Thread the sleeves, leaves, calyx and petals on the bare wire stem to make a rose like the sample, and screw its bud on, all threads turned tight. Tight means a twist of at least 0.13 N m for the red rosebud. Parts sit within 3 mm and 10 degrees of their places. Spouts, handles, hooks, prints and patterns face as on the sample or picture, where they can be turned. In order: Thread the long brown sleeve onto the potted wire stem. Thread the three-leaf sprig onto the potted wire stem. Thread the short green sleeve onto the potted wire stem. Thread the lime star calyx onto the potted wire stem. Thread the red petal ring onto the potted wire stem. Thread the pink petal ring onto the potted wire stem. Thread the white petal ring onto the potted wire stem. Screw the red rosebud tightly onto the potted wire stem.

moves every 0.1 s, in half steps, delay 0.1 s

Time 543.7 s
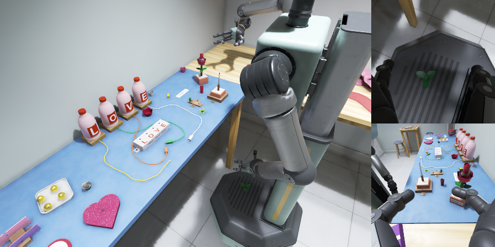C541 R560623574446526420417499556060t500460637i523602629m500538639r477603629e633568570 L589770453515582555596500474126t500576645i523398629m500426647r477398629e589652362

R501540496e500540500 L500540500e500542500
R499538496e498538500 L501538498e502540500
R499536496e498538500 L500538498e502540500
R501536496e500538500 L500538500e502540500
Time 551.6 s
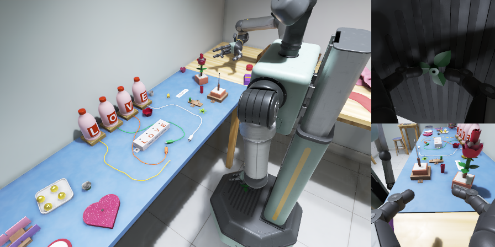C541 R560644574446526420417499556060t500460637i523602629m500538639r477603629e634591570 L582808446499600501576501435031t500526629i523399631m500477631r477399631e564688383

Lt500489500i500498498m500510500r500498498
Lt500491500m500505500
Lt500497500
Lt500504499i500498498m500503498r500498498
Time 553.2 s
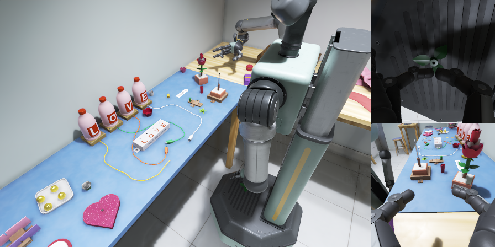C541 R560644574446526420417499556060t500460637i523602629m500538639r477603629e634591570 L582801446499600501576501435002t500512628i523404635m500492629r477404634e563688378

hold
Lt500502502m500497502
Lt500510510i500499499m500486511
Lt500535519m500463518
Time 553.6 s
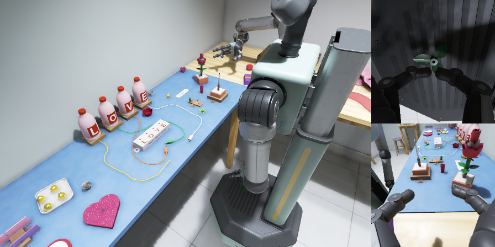C541 R560644574446526420417499556060t500460637i523602629m500538639r477603629e634591570 L582801446499600501576501435005t500513629i523398629m500490631r477398629e563688377

Lt500555515m500451515
Lt500553507m500454506
Lt500535500
Lm500485498
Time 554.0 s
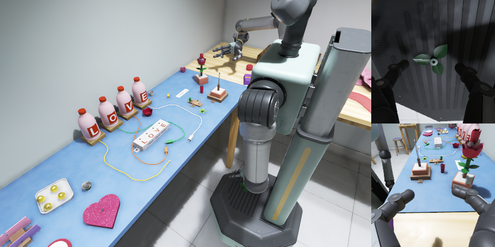C541 R560644574446526420417499556060t500460637i523602629m500538639r477603629e634591570 L582801446499600501576501435079t500548648i523398629m500451649r477398629e563688378

Lm500491498
Lt500504498
Lt500500498m500502499
Lt500497499m500508500
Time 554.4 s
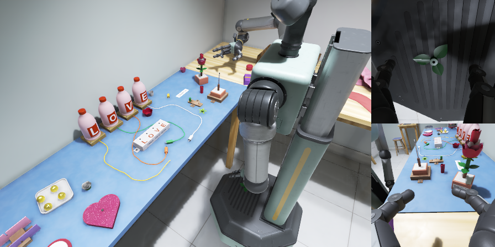C541 R560644574446526420417499556060t500460637i523602629m500538639r477603629e634591570 L582801446499600501576501435126t500573646i523398629m500428647r477398629e563688378

Lt500493499m500511500
Lt500490500m500511500
Lt500490500m500511500
Lt500491500m500511500
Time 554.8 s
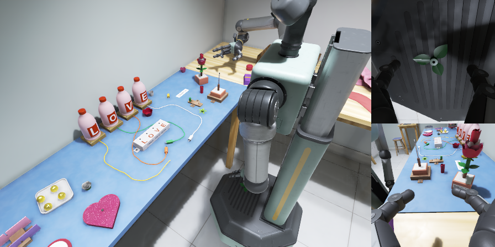C541 R560644574446526420417499556060t500460637i523602629m500538639r477603629e634591570 L582801446499600501576501435111t500567645i523398629m500439647r477398629e563688378

Lt500493500m500511500
Lt500494500m500511500
Lt500493499m500511500
Lt500492499m500512500
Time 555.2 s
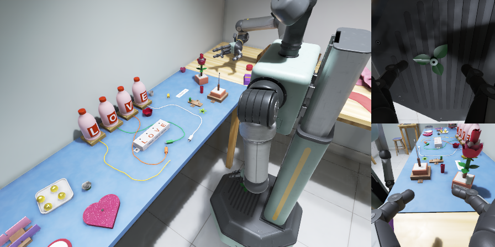C541 R560644574446526420417499556060t500460637i523602629m500538639r477603629e634591570 L582801446499600501576501435091t500558646i523398629m500450647r477398629e563688378

Lt500492499m500512500
Lt500491500m500512500
Lt500491500m500512500
Lt500490500m500512500
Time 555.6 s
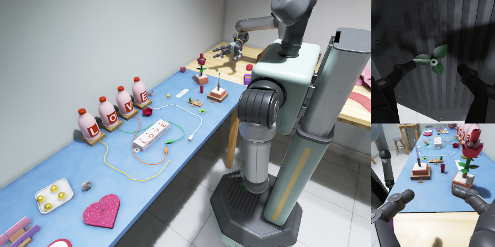C541 R560644574446526420417499556060t500460637i523602629m500538639r477603629e634591570 L582801446499600501576501435067t500550645i523398629m500465647r477398629e563688378

Lt500491500m500512500
Lt500491500m500506500
Lt500490500m500505500
Lt500488500
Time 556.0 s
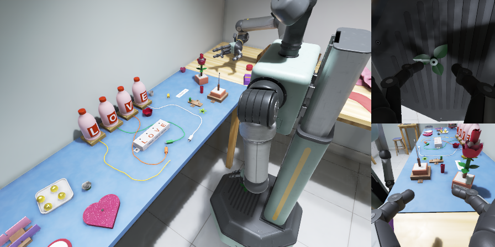C541 R560644574446526420417499556060t500460637i523602629m500538639r477603629e634591570 L582801446499600501576501435047t500541645i523398629m500477647r477398629e563688378

Lt500488500
Lt500488500
Lt500498499i500501501m500505498r500501501
Lt500499500i500499500m500500499r500499500
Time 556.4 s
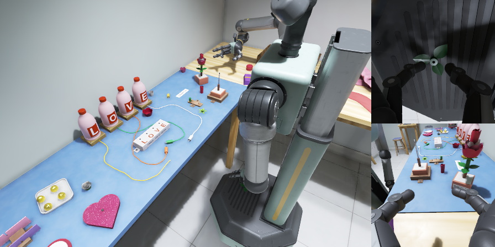C541 R560644574446526420417499556060t500460637i523602629m500538639r477603629e634591570 L582801446499600501576501435032t500529645i523398629m500480647r477398629e563688378

L500500498t500497500m500499500
L500504498t500497500i500500501m500501500
Lt500494498i500504503m500507498r500502502
Lt500499500i500501501m500499500r500500499
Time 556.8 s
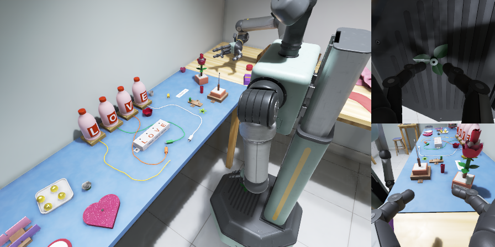C541 R560644574446526420417499556060t500460637i523602629m500538639r477603629e634591570 L581801446499600501576501435027t500525645i523397628m500481646r477397629e563688378

L500500500t500498500i500499499r500499499
Lr500498498
Lm500498501r500496497
Lt500501501m500497501
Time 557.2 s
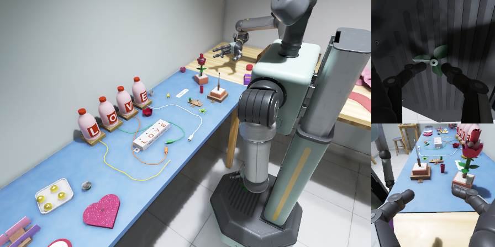C541 R560644574446526420417499556060t500460637i523602629m500538639r477603629e634591570 L582801446499600501576501435024t500522645i523399631m500481646r477400631e563688378

Lt500514504m500486504
Lt500529506m500467505r500499499
Lt500547501m500459502
Lt500541498m500460497
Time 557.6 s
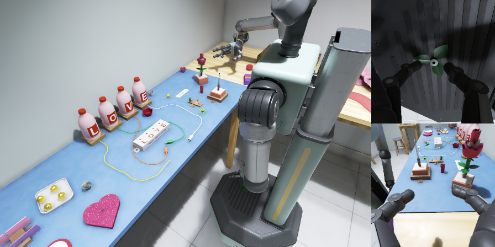C541 R560644574446526420417499556060t500460637i523602629m500538639r477603629e634591570 L581801446499600501576501435047t500532648i523399631m500467650r477397628e563688378

Lt500529495m500473495r500501501
Lt500516495
hold
Lt500504499
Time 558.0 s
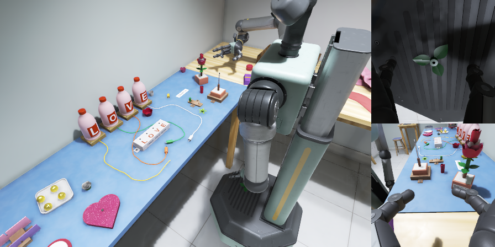C541 R560644574446526420417499556060t500460637i523602629m500538639r477603629e634591570 L581801446499600501576501435125t500571647i523399631m500428648r477397629e563688378

L500500498500498500500t500500499m500502499
L500500498500494500500t500495499m500506499
L501500498500490500500t500492499m500509499
L501500496500486500500t500490500m500510500
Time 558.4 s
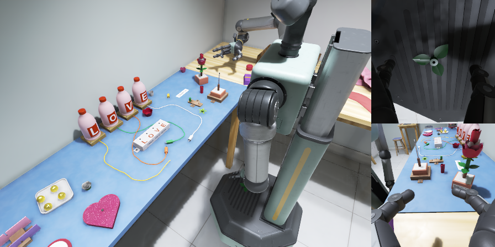C541 R560644574446526420417499556060t500460637i523602629m500538639r477603629e634591570 L581802446499600501578501437125t500572646i523399631m500429647r477398629e563688378

L500502494500482500500t500490500m500511500
L499502494500480500500t500491500m500511500
L498502492500480500500m500512500
L500502492500480500500t500494499m500511500
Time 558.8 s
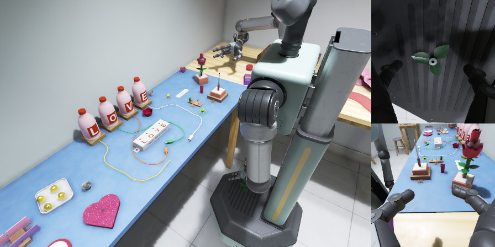C541 R560644574446526420417499556060t500460637i523602629m500538639r477603629e634591570 L581802445499600500585501447101t500561645i523399631m500442647r477398629e566687377

L498502492500478500500t500494500m500512499
L499502494500478500500t500493500m500512494
L500502494500480500500t500492500m500512490
L500502494500480502500t500491500m500511486
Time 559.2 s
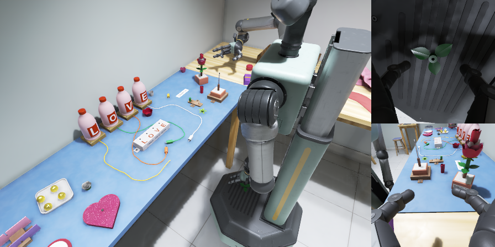C541 R560644574446526420417499556060t500460637i523602629m500538639r477603629e634591570 L581803444499600500592501461080t500555645i523399631m500457645r477398629e569687376

L498502492500478502500t500491497m500510489
L500502494500480500500t500491494m500510494
L499500494500484500500t500491491m500510498
L499500496500488500500t500491488m500506499
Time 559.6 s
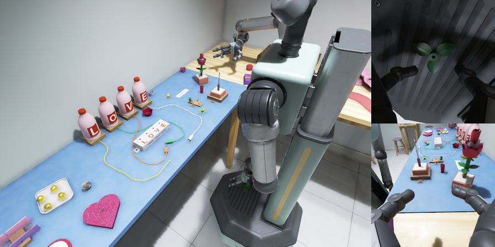C541 R560644574446526420417499556060t500460637i523602629m500538639r477603629e634591570 L581803443499600500597501476057t500545643i523399631m500470631r477398629e572686376

L499500496t500490488m500504499
L500500498500498500500t500490492
Lt500492496
Lt500493499m500501500
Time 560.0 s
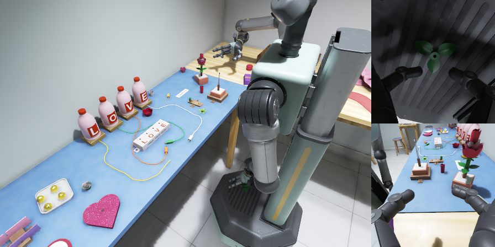C541 R560644574446526420417499556060t500460637i523602629m500538639r477603629e634591570 L581803442499600500598501482038t500532630i523399631m500477630r477398629e572686376

Lt500497501
Lt500499499i500499499m500505498r500501501
L500506498t500497500m500500501r500500499
L500518500t500497499m500504499r500501501
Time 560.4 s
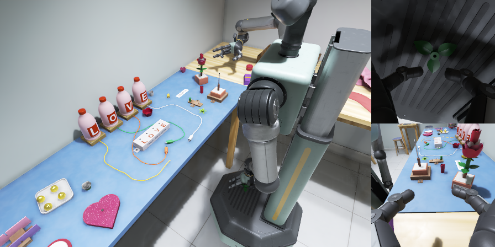C541 R560644574446526420417499556060t500460637i523602629m500538639r477603629e634591570 L581803442499600500598501482031t500527629i523399631m500478630r477398629e573686376

L498524500t500499500i500498498m500498501r500499499
L498520500t500499500i500497497
L500512500
hold
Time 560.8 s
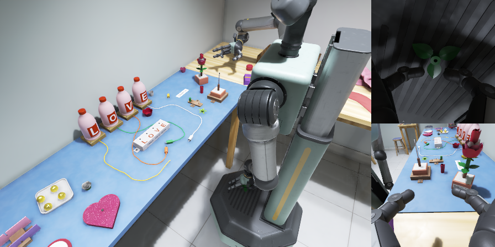C541 R560644574446526420417499556060t500460637i523602629m500538639r477603629e634591570 L581807442499600500598501482029t500525629i523400631m500479630r477398629e573686379

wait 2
Lt500497500i500498498m500503500
Lt500495500m500505500
Lt500495500
Lt500496500m500505500
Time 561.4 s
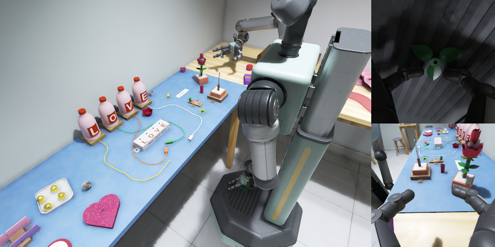C541 R560644574446526420417499556060t500460637i523602629m500538639r477603629e634591570 L581808442499600500598501482026t500523629i523400632m500480631r477397629e573686380

Lt500497500m500505500
Lt500497500m500505500
Lt500499500m500502500
Lt500500499i500498498m500503498r500501501
